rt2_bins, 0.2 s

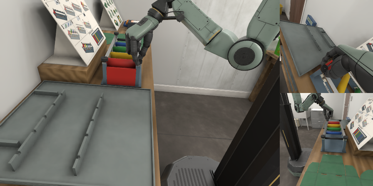R 470 -144 993, 0 0 -100, 88 47 0, 1, tips 3 41 148, 37 69 150, 8 54 85, -13 50 75. Base. Camera 485 516 1268, -4 -83 -55, -100 0 8

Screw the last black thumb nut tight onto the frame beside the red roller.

0 128 128 128 128 128 128 255 129 127 128 127 128 128 128 128 128 128 128 128 128 128 128
